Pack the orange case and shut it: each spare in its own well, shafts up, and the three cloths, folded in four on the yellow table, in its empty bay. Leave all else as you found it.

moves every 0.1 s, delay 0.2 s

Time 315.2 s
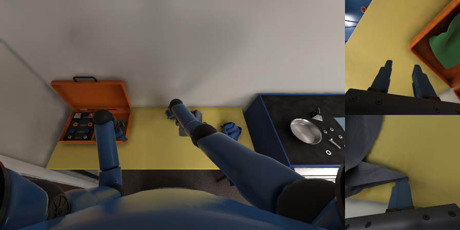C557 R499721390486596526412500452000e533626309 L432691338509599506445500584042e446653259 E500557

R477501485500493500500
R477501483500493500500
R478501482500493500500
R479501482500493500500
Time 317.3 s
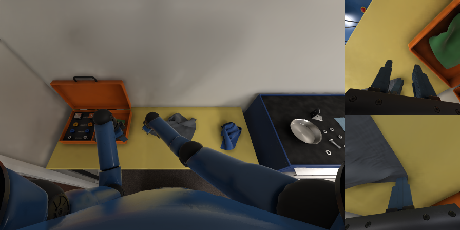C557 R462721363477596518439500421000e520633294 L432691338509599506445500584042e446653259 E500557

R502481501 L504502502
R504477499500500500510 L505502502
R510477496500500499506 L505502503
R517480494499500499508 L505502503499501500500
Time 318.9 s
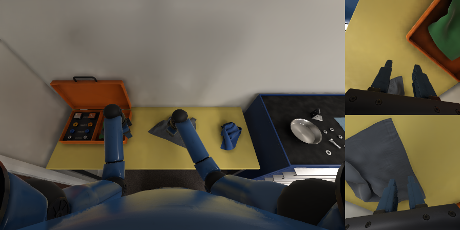C557 R505701347487599510439500421023e546651270 L438693344505600502453500588042e446652266 E500557

R540494486497500497500 L503501505499503501500
R539494486497500496504 L503500505499502501500
R539494486497500496500 L503500505500502501500
R539493486498500496504 L503501505500503501500
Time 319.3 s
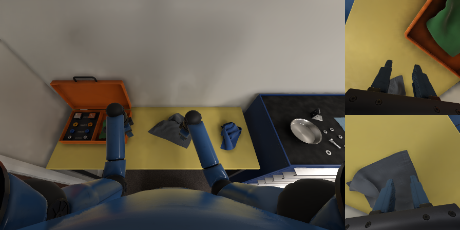C557 R522698341492599506439500421032e552652262 L439694346503600501457500590042e446651268 E500557

R537494486498500497500 L503501504499503501500
R533494488498500497500 L502501503499502501500
R528495490498500497500 L502500503500501501500
R522496492498500498503 L502500503500501501500
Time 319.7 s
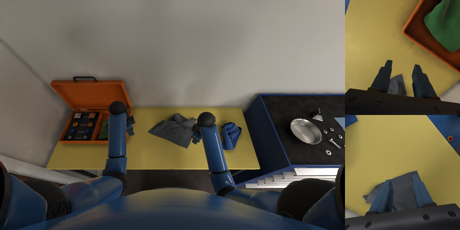C557 R537696336496600503439500421040e555653256 L440694348502600501460500592042e447651270 E500557

R517498494 L501500502
R512498496499500498500 L501500501500501500500
hold
R501499500 L500500500
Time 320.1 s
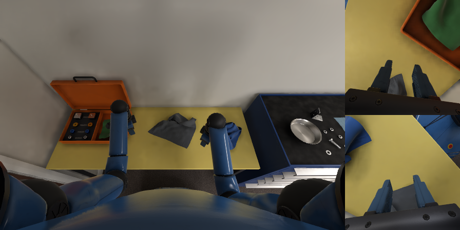C557 R550694331499600501439500421043e556654253 L441694350500600500462500593042e447651271 E500557

R500500500
hold
L500500500
R497501501 L503501501500502500500
R494503502500499500500 L506502503500505500500
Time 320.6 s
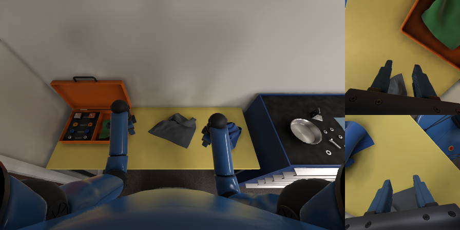C557 R551693331500600500439500421043e556654253 L441695350500600500463500593042e447651271 E500557

R491504503500498500500 L509503505500508500500
R489505504500497500500 L512505506500510500500
R486506505500496500500 L515506508500512500500
R484507505500496501500 L517506509500514500500
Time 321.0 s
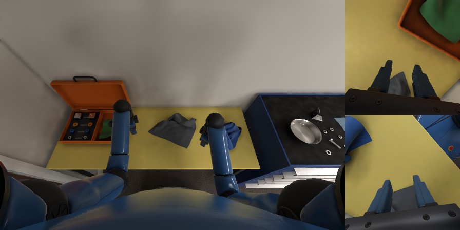C557 R548695332500600500441500419043e556653254 L444696351500600500472500596042e447650272 E500557

R483508505500496501500 L518506509500515500500
R483508505500496500500 L518507509500515500500
R483507505500495500500 L518507509500515500500
R483508506501495500500 L518507509501515500500
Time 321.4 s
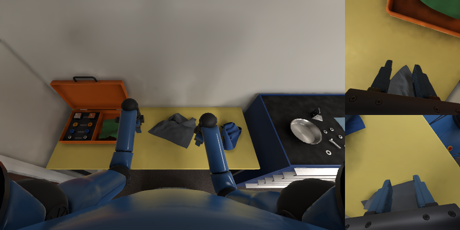C557 R541698334500600500446500416043e555653256 L452699355500600500493500600042e449649276 E500557

R483508506501496500500 L518507509501514499500
R483507505500496501500 L518506509500514499500
R483507505500496501500 L518506509500515500500
R484508505500496500500 L517506509500514500500
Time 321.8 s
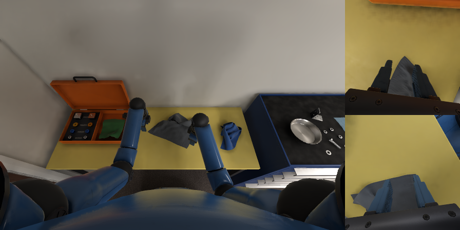C557 R533702337500600500452500412043e554653259 L460702359500600500515500599042e452648279 E500557

R486506504500496500500 L514506508500512500500
R489504503500497500500 L511504506500510500500
R492503502500498500500 L509503504501507500500
R494502502 L506502502501505500500
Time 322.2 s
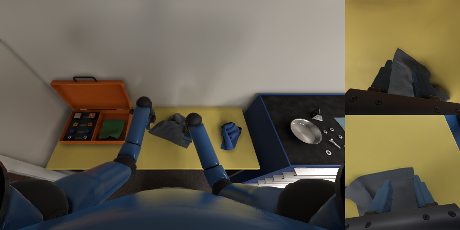C557 R527705338500600500457500410043e552652263 L466705363500600499533501594042e454646284 E500557

R497501501500499501500 L503501501
hold
R500500500
hold
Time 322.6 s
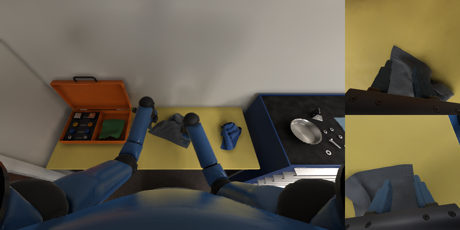C557 R525706339500600500459500409043e551652264 L469706364500600500541500591042e455645285 E500557

R500500500
R500502500 L500502500500503500500
R501505501 L500504501500506500500
R501507501 L499507502500508500500
R501509501 L499509502500510500500
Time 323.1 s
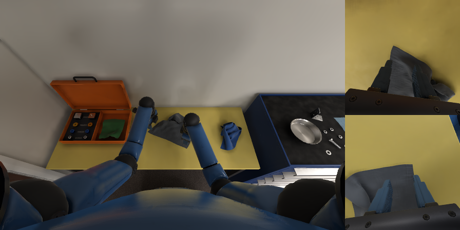C557 R525706339500600500459500409043e551652264 L469706364500600500543500590042e455645285 E500557

R501512502 L499512501500510500500
R501514501 L500514501500508500500
R500516500 L500516501500504500500
R500518500 L500518500
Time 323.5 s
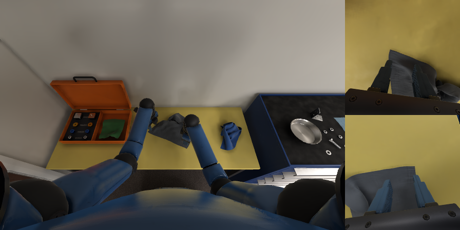C557 R525712340500600500459500409043e551652265 L468712365500600500556500583042e455645287 E500557

R500516500 L500516499
R500511500 L500511500
R500506500 L500505500
hold
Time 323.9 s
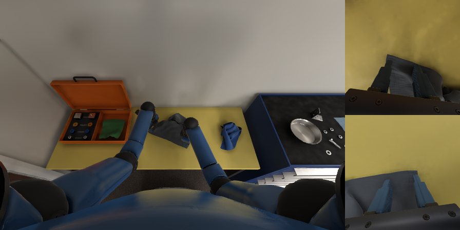C557 R525719340500600500459500409043e551652265 L469719365500600500558500581042e456644288 E500557

hold
hold
R500502499 L500503500
R500505500 L500506500
R500506500 L500506500
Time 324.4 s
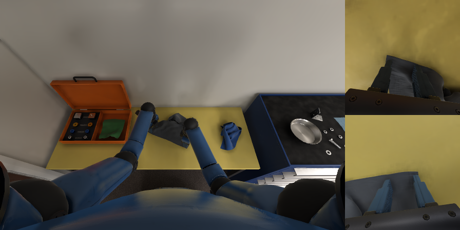C557 R525720340500600500459500409043e551652265 L469720365500600500558500582042e456644288 E500557

R500505500 L500505500
R500503500 L500503500
R500503500500500500497
hold
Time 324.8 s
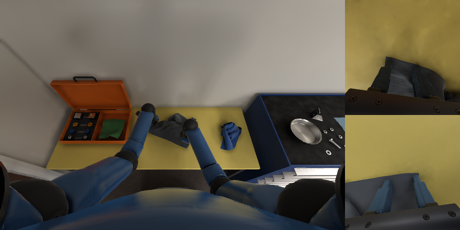C557 R525722340500600500459500409043e551652266 L469722365500600500558500582042e456644289 E500557

hold
R500503500500500500508
hold
hold
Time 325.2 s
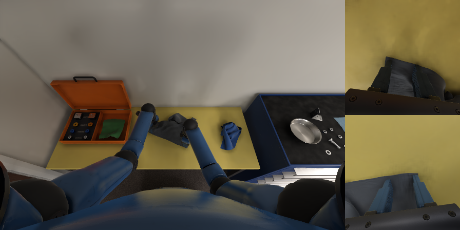C557 R525722341500600500459500409041e551652266 L469722366500600500558500582042e456644290 E500557

R500503499500500500495 L500503500500501500493
hold
hold
L500503499499500499504
hold
